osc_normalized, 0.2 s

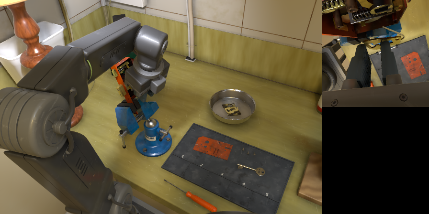R 267 80 219, 12 32 -94, 98 -21 5, 17. Camera -176 -293 700, 59 43 -68, 53 -84 -7

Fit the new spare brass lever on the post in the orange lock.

[-0.001, 0.006, 0.000, 0.000, 0.000, 0.000, 0.99]
